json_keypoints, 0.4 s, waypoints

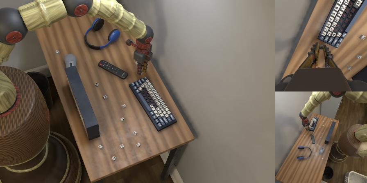R 664 228 70, 1 0 -100, -63 -77 0, 15. Base. Camera 456 -691 1401, 11 51 -85, 99 -13 5
{"arm": {"points": [663.5, 227.6, 189.7, 675.3, 241.2, 69.8, 653.0, 214.1, 69.6]}, "base": [0.0, 0.0, 0.000]}

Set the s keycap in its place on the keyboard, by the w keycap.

{"arm": {"points": [671.7, 141.5, 188.2, 687.6, 147.7, 68.2, 656.3, 134.4, 68.2]}, "base": [0.4, 0.5, 0.000]}
